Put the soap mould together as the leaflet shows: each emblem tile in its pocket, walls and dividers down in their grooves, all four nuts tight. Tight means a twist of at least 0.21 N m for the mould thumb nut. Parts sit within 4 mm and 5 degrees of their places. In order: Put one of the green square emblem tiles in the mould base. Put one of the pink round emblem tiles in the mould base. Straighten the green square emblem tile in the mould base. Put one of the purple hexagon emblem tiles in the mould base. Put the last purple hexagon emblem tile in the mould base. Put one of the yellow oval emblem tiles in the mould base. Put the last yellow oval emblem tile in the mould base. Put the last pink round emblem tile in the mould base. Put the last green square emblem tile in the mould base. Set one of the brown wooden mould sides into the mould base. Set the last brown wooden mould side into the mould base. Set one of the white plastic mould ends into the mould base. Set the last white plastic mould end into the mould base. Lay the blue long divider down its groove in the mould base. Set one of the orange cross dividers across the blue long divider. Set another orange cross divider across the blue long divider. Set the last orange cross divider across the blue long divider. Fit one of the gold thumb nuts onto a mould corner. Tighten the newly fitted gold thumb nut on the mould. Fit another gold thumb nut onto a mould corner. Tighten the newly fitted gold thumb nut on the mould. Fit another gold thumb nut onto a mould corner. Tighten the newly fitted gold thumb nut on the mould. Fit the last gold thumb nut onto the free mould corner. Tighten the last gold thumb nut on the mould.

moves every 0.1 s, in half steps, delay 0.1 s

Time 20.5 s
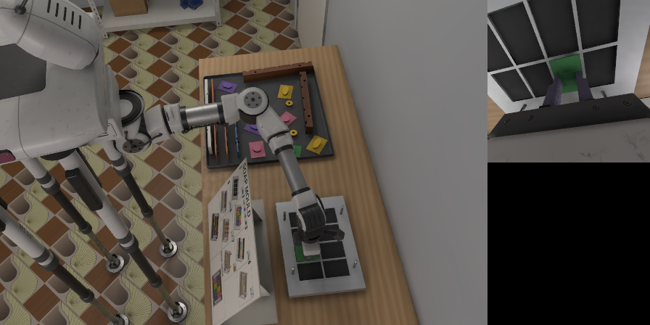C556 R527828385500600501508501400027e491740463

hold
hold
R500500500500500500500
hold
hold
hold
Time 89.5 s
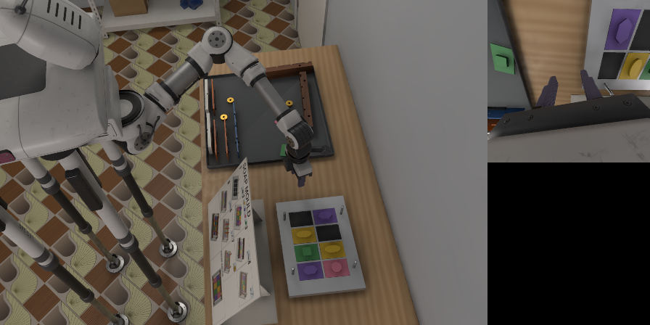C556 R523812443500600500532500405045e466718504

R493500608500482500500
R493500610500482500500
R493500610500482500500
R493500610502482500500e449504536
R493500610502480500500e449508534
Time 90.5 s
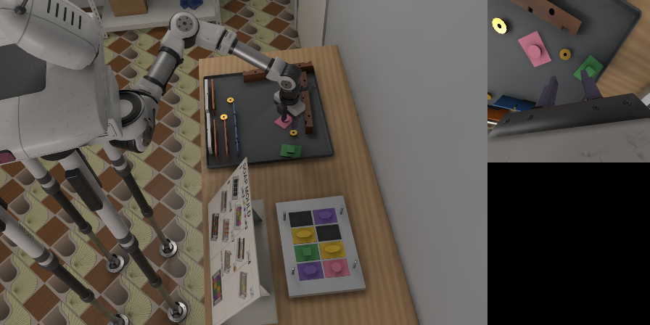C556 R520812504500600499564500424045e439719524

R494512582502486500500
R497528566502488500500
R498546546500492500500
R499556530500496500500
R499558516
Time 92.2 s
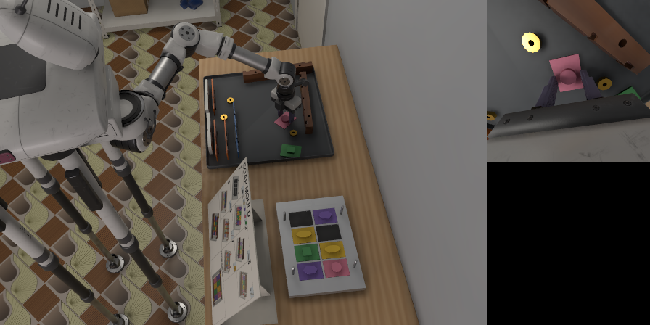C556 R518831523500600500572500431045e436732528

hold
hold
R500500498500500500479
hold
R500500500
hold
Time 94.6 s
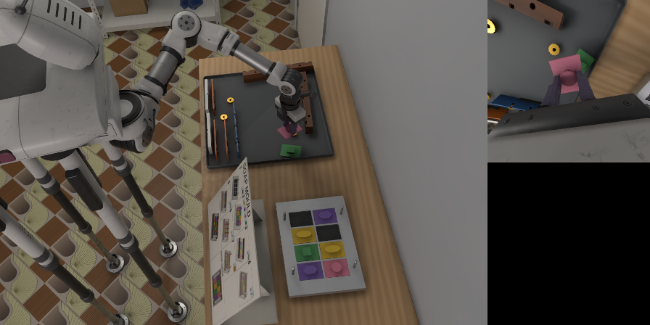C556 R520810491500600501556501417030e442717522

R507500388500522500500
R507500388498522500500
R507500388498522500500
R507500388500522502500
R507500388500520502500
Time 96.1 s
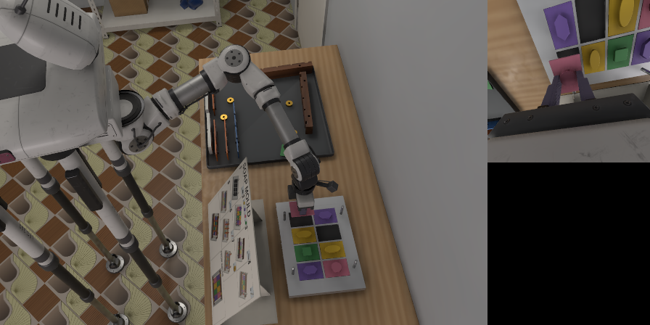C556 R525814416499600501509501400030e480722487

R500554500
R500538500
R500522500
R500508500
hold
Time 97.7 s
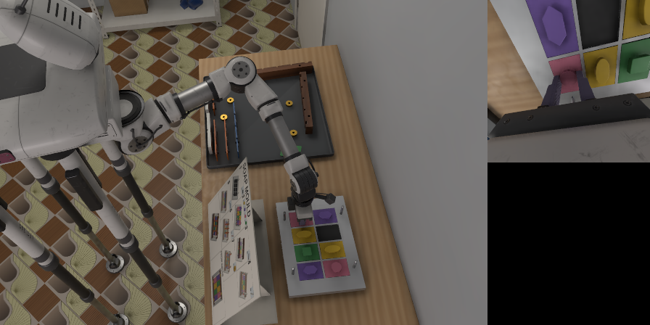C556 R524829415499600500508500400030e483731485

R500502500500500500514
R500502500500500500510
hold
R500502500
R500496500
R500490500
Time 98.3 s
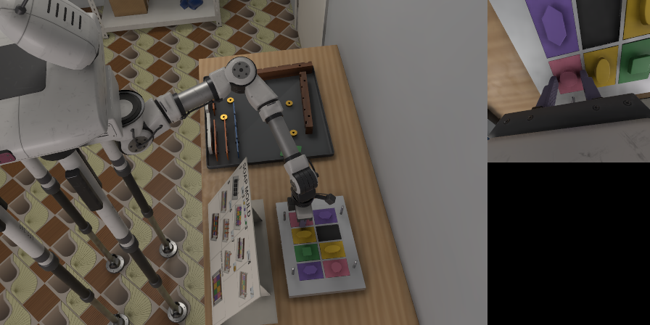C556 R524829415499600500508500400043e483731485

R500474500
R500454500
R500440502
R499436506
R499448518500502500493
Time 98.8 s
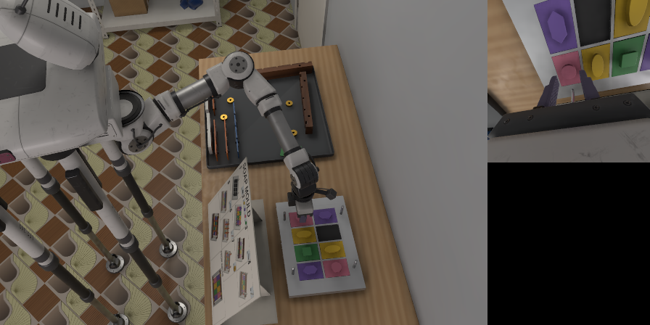C556 R525822415499600500508500400040e481726486

R498466534500504500500
R496484556500506500500
R497496577500510500500
R496500593500510500500
R495500601500510500500
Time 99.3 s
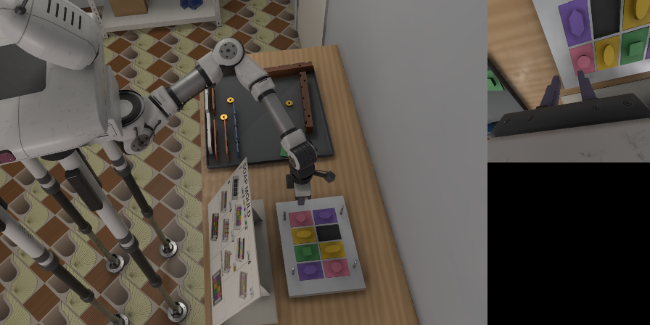C556 R524812425500600500505500400033e474721495

R496500605502512500500
R496500607502512500500
R496500607500512500500
R496500607500512500500
R496500605502510500500
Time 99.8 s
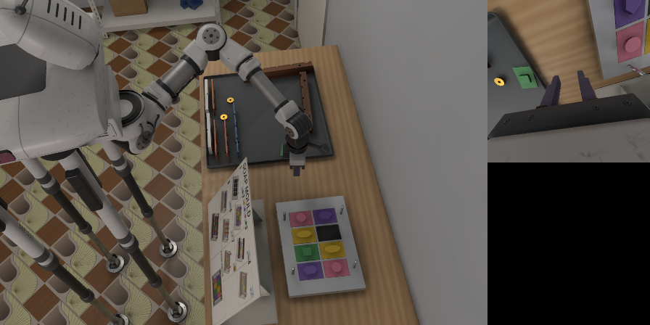C556 R523812455500600500493500400033e460720511

R495502601502510500500
R494506590500510500500
R497516577500508500500
R498530559500506500500
R499548542500504500500
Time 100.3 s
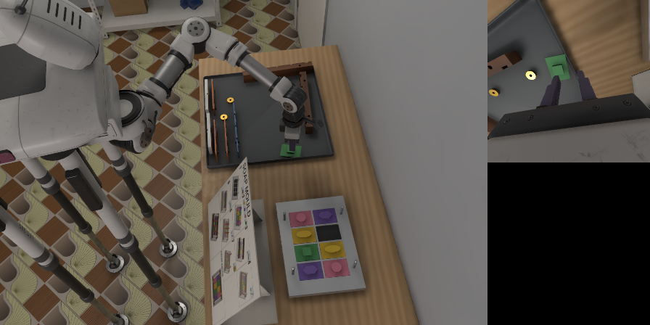C556 R522813480500600500484500401033e447722521

R499556526502502500500
R500556514502502500500
R501544504
R500526500
R500512500
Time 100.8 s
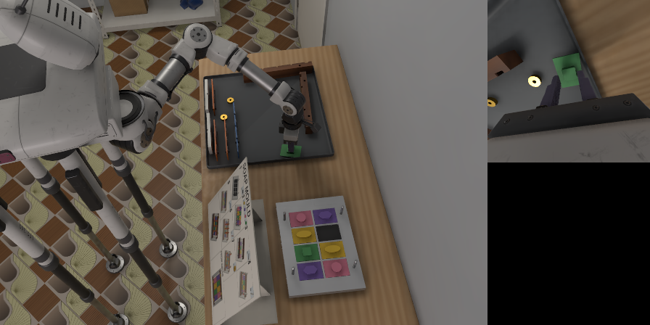C556 R521827486500600500481500402033e448729522

R500504500
hold
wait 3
R496510499
R494520499
R496520499
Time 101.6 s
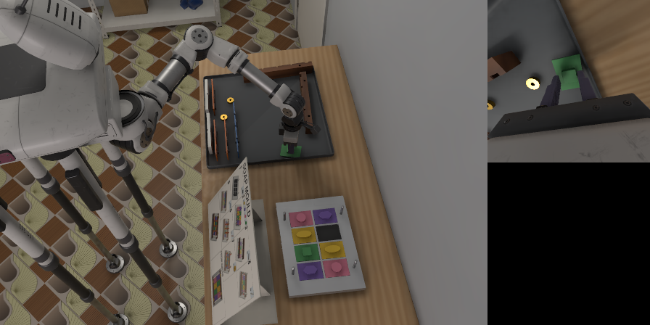C556 R521829486500600500481500402033e448730522

R498514500
hold
R500502500
R500500500500500500487
hold
hold
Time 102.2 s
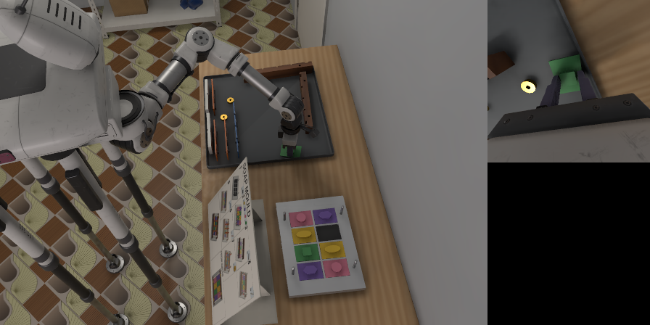C556 R521832486500600500481500402033e448732522

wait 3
R500500500500500500492
hold
hold
R500492500
R500482500
R500462500
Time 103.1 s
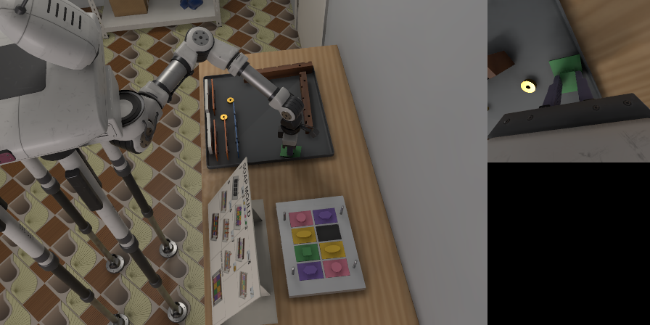C556 R520832486500600500481500402027e448732522

R500444498
R502430490
R505424483500498500500
R512436464500496500500
R516454444498496500500
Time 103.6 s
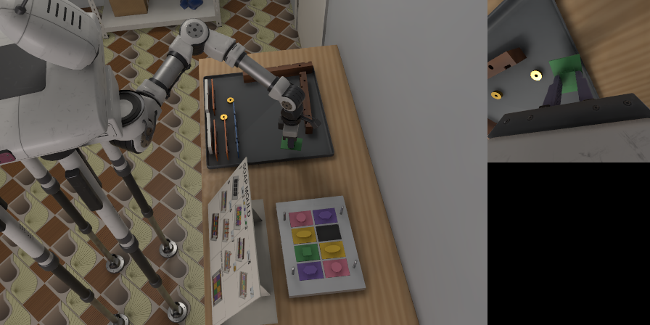C556 R521816484500600500482500402027e446723522

R524476423498494500500
R528492408500492502500
R530498400500490502500
R530500398500490500500
R532500398500490498500
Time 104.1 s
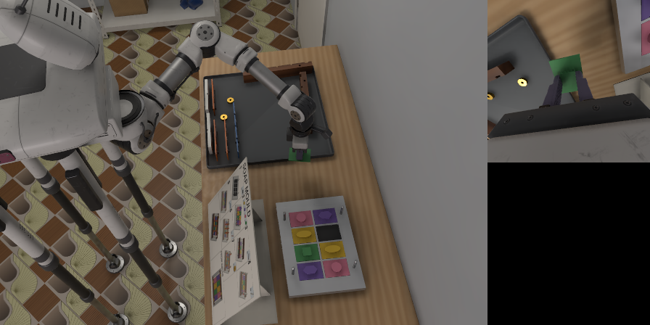C556 R527810464499600500488500401027e458720513

R530500396500490500500
R530500396498490500500
R530500398498490500500
R532500398500492500500
R532500398500492500500
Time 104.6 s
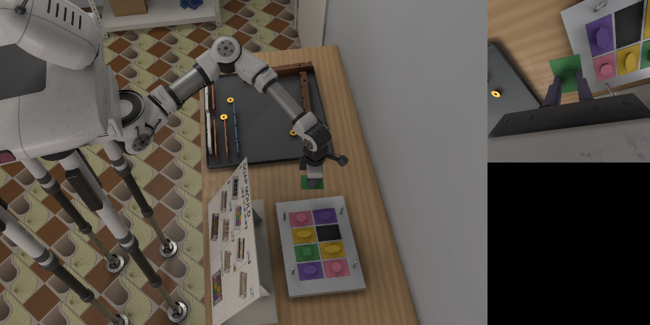C556 R536810436499600500498500400027e474722496

R530500400500490498500
R527500405500490498500
R525498417500492500500
R520500430498494500500
R515510450
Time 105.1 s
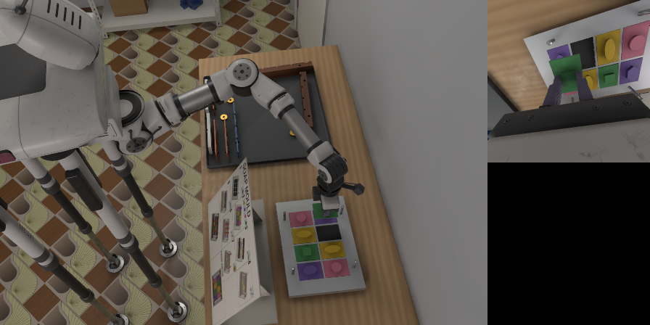C556 R543810410499600501506501400027e486726475

R510522467500498498500
R507538481500498500500
R504552490
R502558498
R500552500
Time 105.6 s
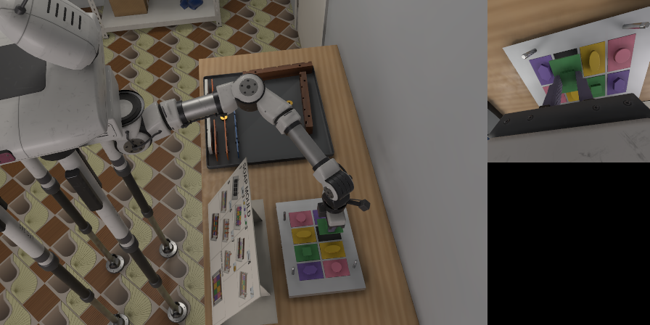C556 R546818402499600500508500400027e489732467

R500534500
R500518500
R500508500
hold
hold
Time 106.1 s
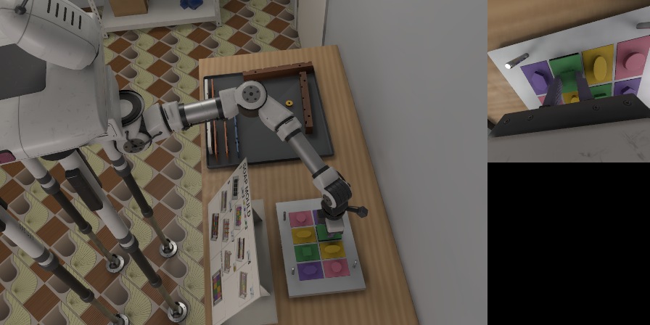C556 R546826402499600500508500400027e490737466

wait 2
R500502502500498498500
R500506502
R500510502
R500512500
R500510500
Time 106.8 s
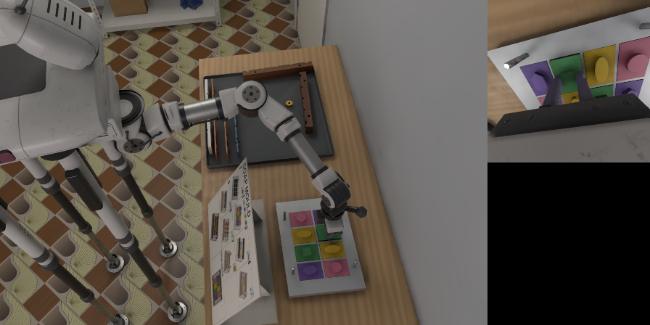C556 R546827402500600500509500400027e490737466

R500508500
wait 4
R500502500500500500515
R500502500500500500510
hold
hold
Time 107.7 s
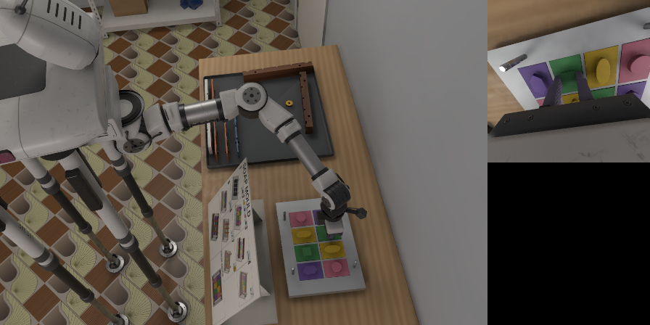C556 R546829402500600500509500400027e490738466

hold
hold
R500496500
R500488500
R500470500
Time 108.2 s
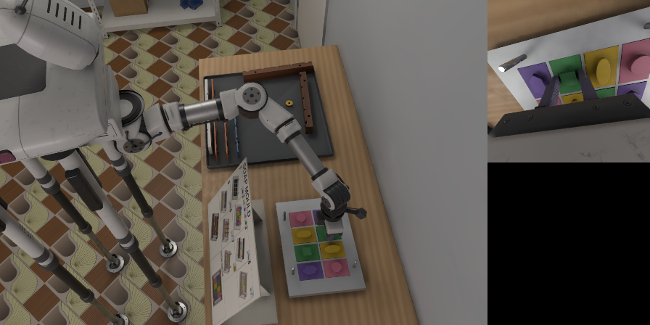C556 R546829402500600500509500400037e490738466

R500448500
R500432500
R500428500
R500440498
R500462500
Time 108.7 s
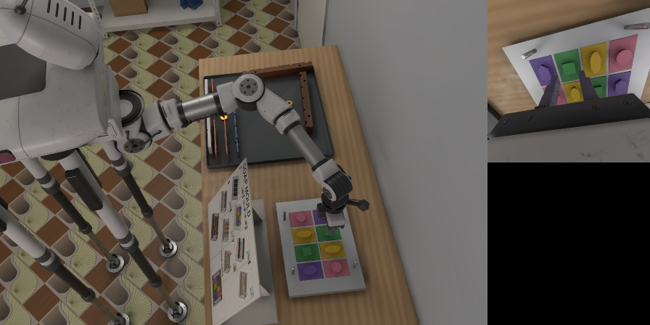C556 R546815402500600500509500400037e489730468

R500482500
hold
hold
hold
B502500505
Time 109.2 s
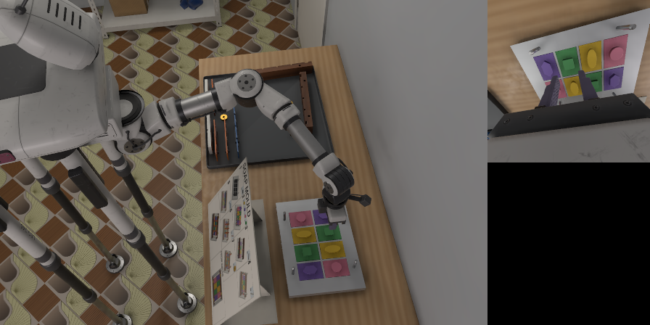C556 R546810402500600500509500400037e488728468

B507501519
B513502535
B517502546
B516502545
B512501533
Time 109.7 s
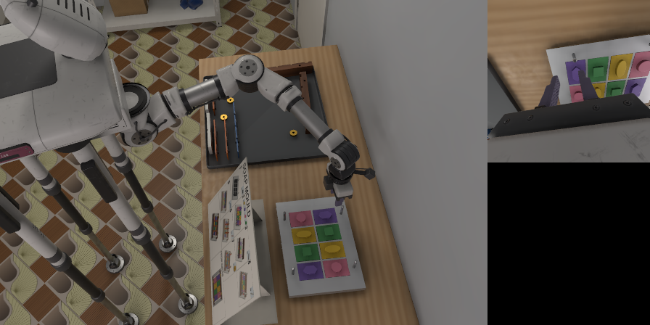C556 R553810426500600500520500402037e489728482

B506501515
hold
hold
hold
R499500502
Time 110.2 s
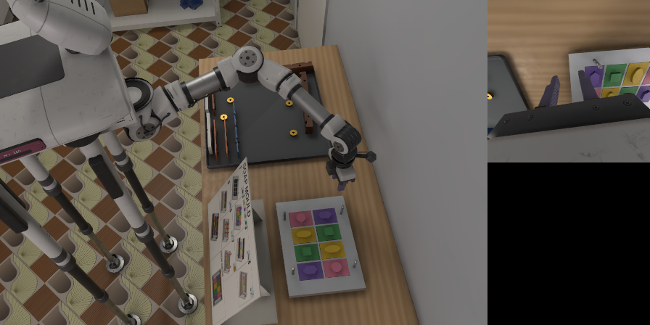C556 R555810435500600500524500403037e489728492

hold
hold
hold
R499500504500500500505
R497500509
R493500527
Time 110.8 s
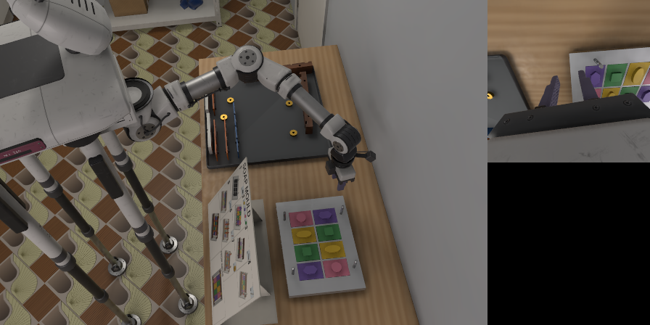C556 R555810436500600500524500403037e489728493

R487500544
R480500567500502500497
R476500585
R474500597500502500500
R470500602
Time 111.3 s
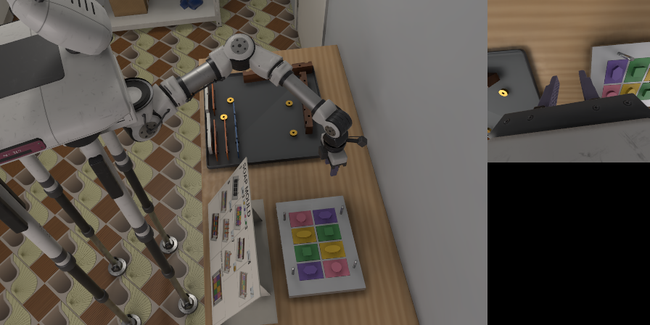C556 R550810453500600500523500403039e482726504

R469500604500502500500
R469500604
R471500604
R471500604501502503500
R469500604
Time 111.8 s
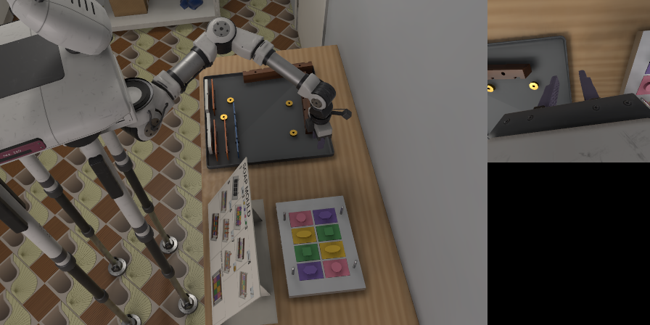C556 R542810481500600500521500402039e468723521

R469502604500502500500
R469500604500502500500
R469500604
R469500604502502501500
R469500604
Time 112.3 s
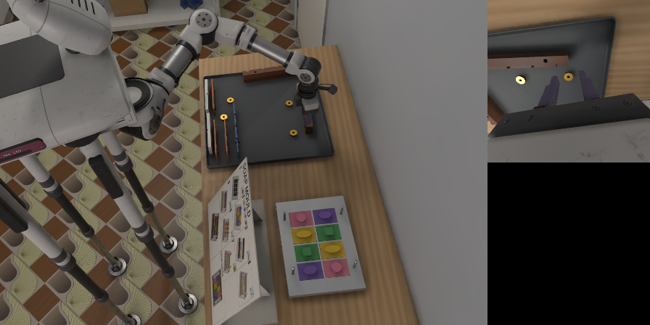C556 R534810509500600500519500402039e453723532

R471500604500502500500
R472500602500502500500
R470500602500502500500
R469500604
R469500604500502500500
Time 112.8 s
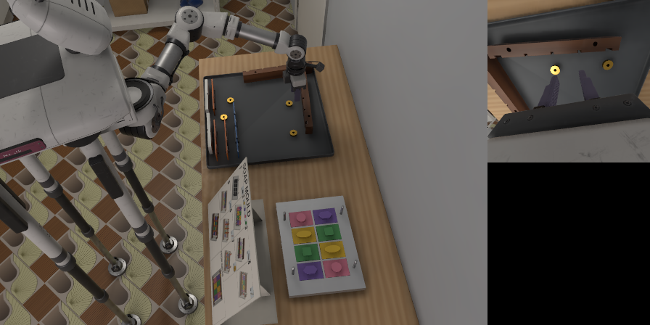C556 R527810536500600500517500402039e441725539

R469500604
R469500604502502501500
R470500602502502501500
R471500600
R472502596500502500500
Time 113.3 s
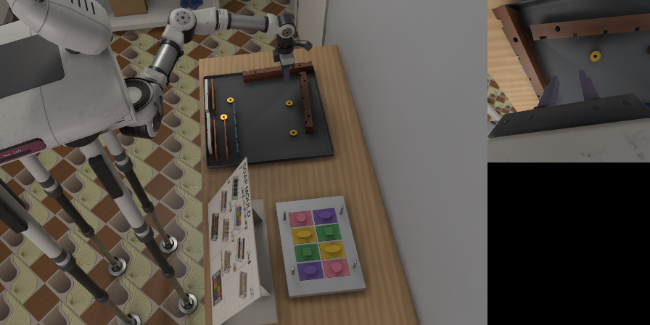C556 R519810564500600500516500401039e434729542

R475514582
R479526569
R487540551
R490544535
R494534519
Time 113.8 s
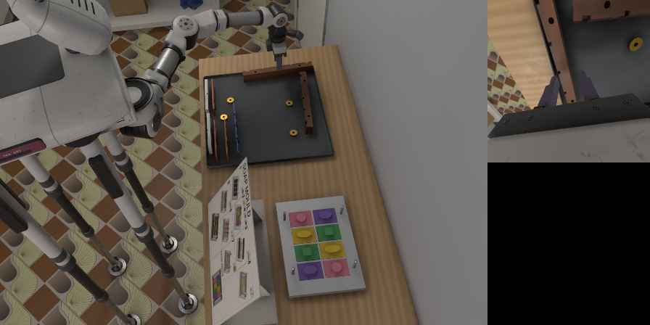C556 R513816583500600499515499401039e434736543

R497520509
hold
R502502501
R502500501
hold
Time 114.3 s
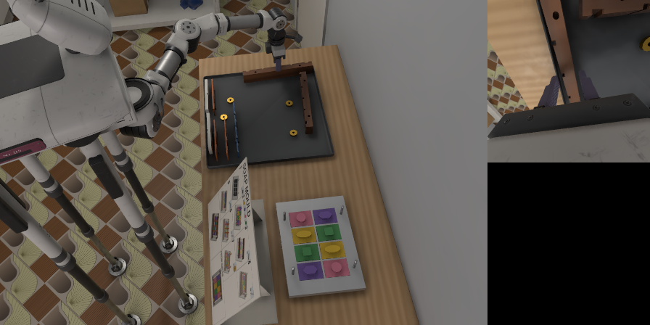C556 R513820585500600500515500401039e435740543

hold
R502510501502502501500
R502520501502504501500
R502530501
R502534501
R500526500
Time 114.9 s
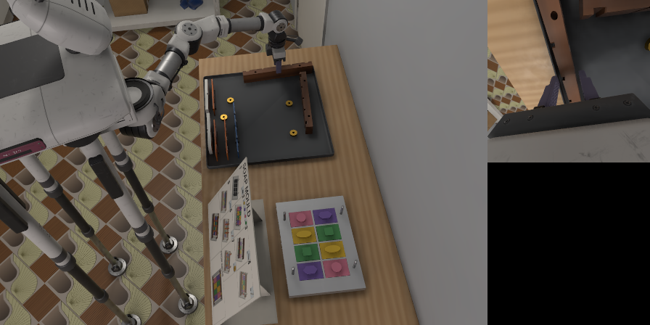C556 R513824585500600500513500401039e436742543

R499514502
hold
R500502500
R500500500501500498479
hold
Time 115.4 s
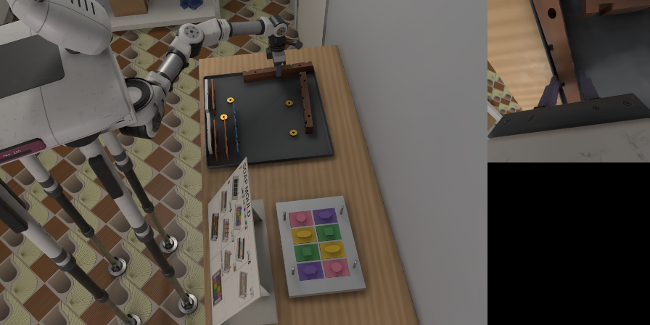C556 R513828585500600500513500401039e437744542

hold
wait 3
R500502500500500500491
hold
hold
R500494500
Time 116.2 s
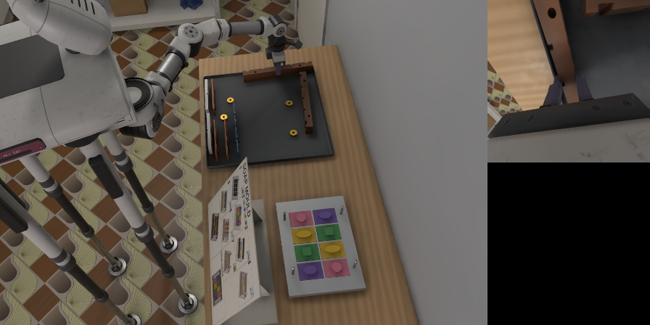C556 R513828585501600500513500401026e437744542

R500484500
R500460500
R501438498
R503422492
R504420480499496502500
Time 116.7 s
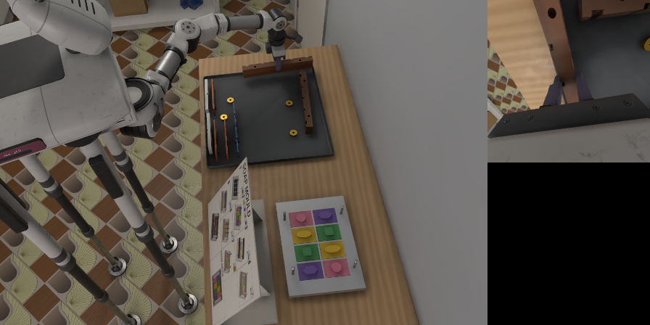C556 R513818585500600501513501401026e435740543

R508434463499490502500
R515454442500486500500
R520476420498482499500
R524490405498480499500
R526498397500478500500
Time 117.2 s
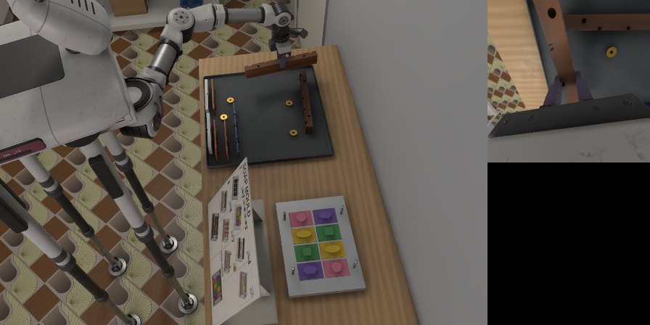C556 R517806570500600500525500403026e432729543

R527500395500476500500
R527500395498476499500
R527498395498476499500
R527498395498476499500
R527498393498476499500
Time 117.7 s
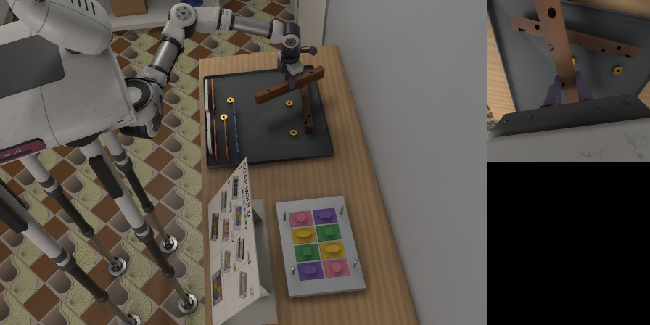C556 R523806545500600501544501410026e436722540

R527498395500476500500
R527500395500476500500
R527498395498476499500
R527498393498476499500e549480468
R527498393500476500500e554486465
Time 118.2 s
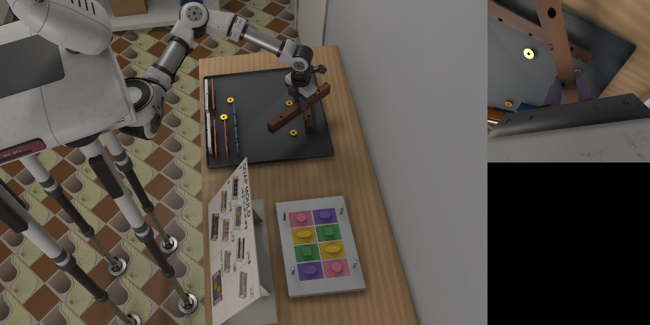C556 R531806513500600500565500424026e446718535

R527498395500476500500e554490463
R525498394498478499500
R525498394498478499500
R525498394500476500500
R527498395500476500500
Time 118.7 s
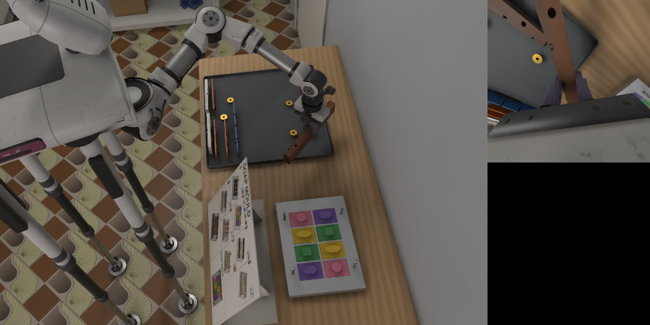C556 R538806485500600500580500440026e460715524

R527498395498476499500
R527498395498476499500
R525498394500476500500
R525498394500476500500
R525498394498476499500
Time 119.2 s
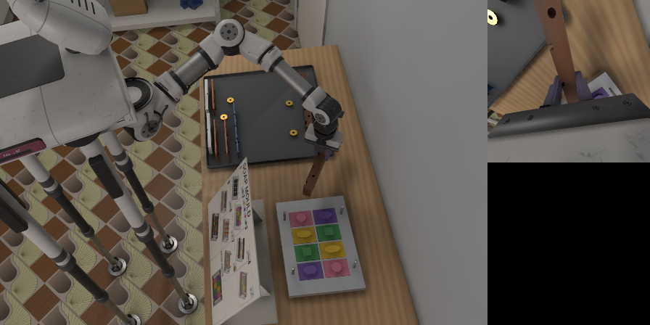C556 R545806457499600501592501460026e475715509

R527498395498476499500
R527498395500478500500
R525498393500478500500
R525498393500476500500
R524498396498476499500
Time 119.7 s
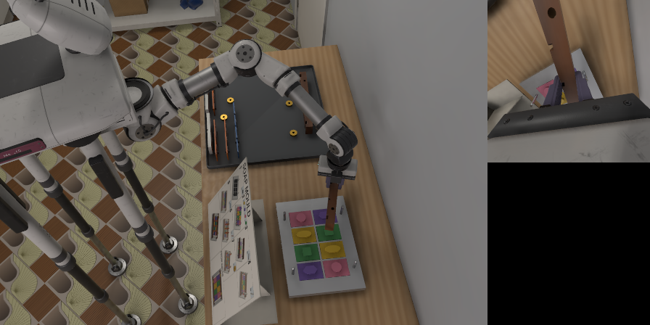C556 R552806428499600500598501482026e488718489

R525498399498476499500
R524498403500478500500
R520498414500480500500
R518500428498484499500
R513502448499488497500
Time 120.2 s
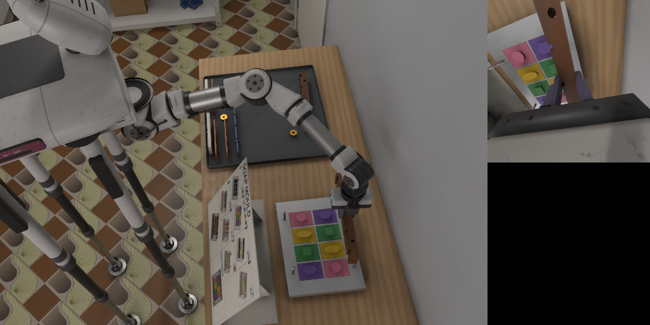C556 R558806403499600500600501503026e495724465

R508508465501492498500
R506510481
R503512491
R501508498
hold
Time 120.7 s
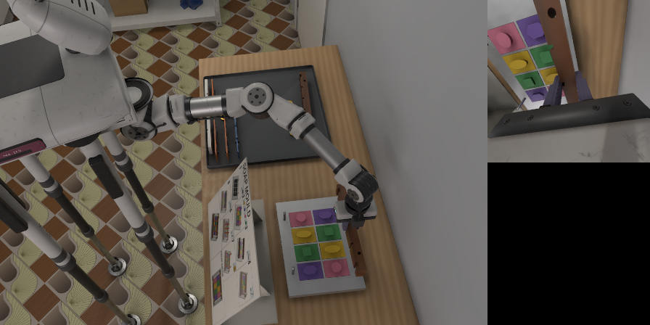C556 R560809396499600500600501508026e496728456

R500498500
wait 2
R498500499500498500500
R496502499502496501500
R497502501
R500502500
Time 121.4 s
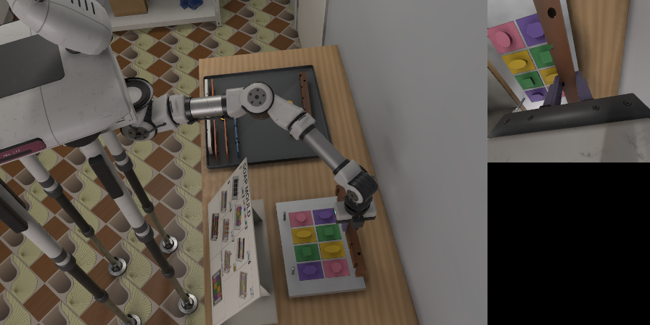C556 R559809396499600501600501509026e496728456

R500504500
R500504500
R500506500
R500506500
R500506500500500500500
